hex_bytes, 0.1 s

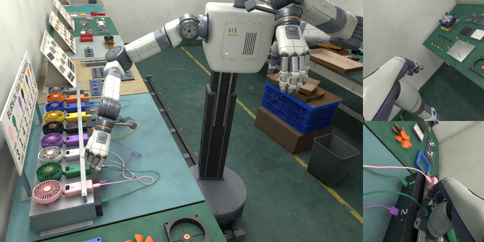R -277 696 743, -34 92 -18, 19 -12 -98, 3, tips 20 33 107, 19 56 108, 7 46 62, -10 43 56, -22 42 51. L 277 293 691, 0 100 0, -4 0 100, 96, tips 15 12 123, 21 -106 124, 4 -106 125, -13 -107 122, -28 -104 102. Base. Camera 791, 3 54 84, 100 -5 0

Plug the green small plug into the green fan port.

7FE7F7801800800800FFF800800800800800800800800800800800800800800800800800800800800800000800800800800800800800800800800800800800800800800800800
